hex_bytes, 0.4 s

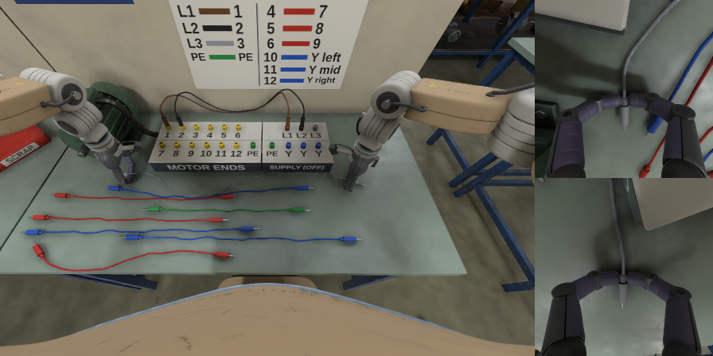R 251 568 350, 2 100 -1, 39 1 92, 7, tips 0 -13 130, 0 10 131. L -427 568 372, -1 100 0, 22 0 -98, 6, tips 0 12 130, 0 -10 131. Base. Head 0 57. Camera 566, 0 84 54, 100 0 0

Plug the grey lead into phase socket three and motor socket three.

8078087897F9810801FFF80086C7AB80074C7738027FB78B80481E800FFF8007777958008CD75C800800800800800
